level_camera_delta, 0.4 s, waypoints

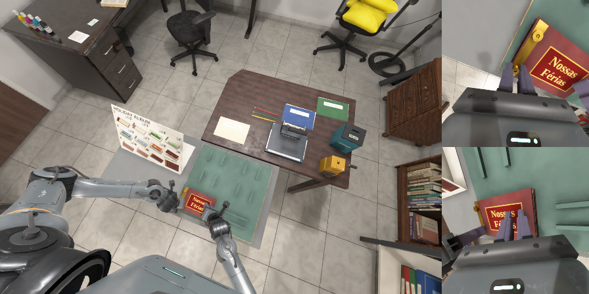R -69 926 26, -30 84 45, 82 47 -32, 13. L -220 930 41, 0 100 1, 100 0 -6, 15. Base. Camera 979, 0 93 36, 100 0 0

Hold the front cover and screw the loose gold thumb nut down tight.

R501503499500500500501 L501500499499600500485 B500500500
